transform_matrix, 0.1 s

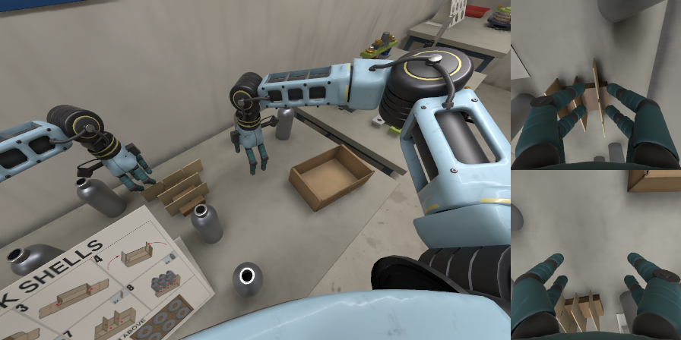R 513 -118 124, 0 0 -100, -98 -21 0, 87, tips 18 -52 131, 19 51 131, -19 51 131, -19 -52 131. L 532 204 111, 4 -15 -99, 96 27 0, 28, tips 19 22 131, 19 -22 131, -19 -22 131, -19 22 131. Base. Camera 126 -21 573, 59 -18 -79, -28 -96 0
right matrix: 0.214 -0.977 0.001 0.513 -0.977 -0.214 -0.001 -0.118 0.001 0.000 -1.000 0.124; gripper: 0.087; thumb: 0.018 -0.052 0.131; index: 0.019 0.051 0.131; middle: -0.019 0.051 0.131; ring: -0.019 -0.052 0.131
left matrix: -0.270 0.962 0.039 0.532 0.951 0.273 -0.147 0.204 -0.152 -0.002 -0.988 0.111; gripper: 0.028; thumb: 0.019 0.022 0.131; index: 0.019 -0.022 0.131; middle: -0.019 -0.022 0.131; ring: -0.019 0.022 0.131
base: 0.000 0.000 0.000

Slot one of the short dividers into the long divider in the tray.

right matrix: 0.214 -0.977 0.000 0.513 -0.977 -0.214 -0.001 -0.118 0.001 0.000 -1.000 0.124; thumb: 0.019 -0.051 0.131; index: 0.019 0.052 0.131
left matrix: -0.399 0.915 0.065 0.535 0.902 0.404 -0.151 0.212 -0.165 -0.002 -0.986 0.101; gripper: 0.029; index: 0.019 -0.023 0.131; middle: -0.019 -0.023 0.131; ring: -0.019 0.023 0.131
